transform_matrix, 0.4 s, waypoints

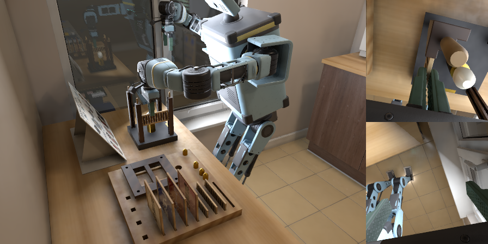R 259 -399 346, 0 0 -100, 0 -100 0, 110. L 470 66 170, -1 2 -100, 12 -99 -2, 5. Base. Camera 673 1187 757, -26 -83 -49, -95 31 -1
right matrix: 1.000 -0.001 -0.001 0.259 -0.001 -1.000 0.001 -0.399 -0.001 -0.001 -1.000 0.346; gripper: 0.110
left matrix: 0.993 0.122 -0.005 0.470 0.122 -0.992 0.021 0.066 -0.002 -0.022 -1.000 0.170; gripper: 0.005
base: 0.000 0.000 0.000

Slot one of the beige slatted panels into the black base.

right matrix: 1.000 0.000 0.001 0.258 0.000 -1.000 0.000 -0.399 0.001 0.000 -1.000 0.346
left matrix: 0.992 0.123 -0.007 0.470 0.123 -0.987 0.100 0.064 0.005 -0.100 -0.995 0.121; gripper: 0.000
base: 0.000 -0.001 0.000
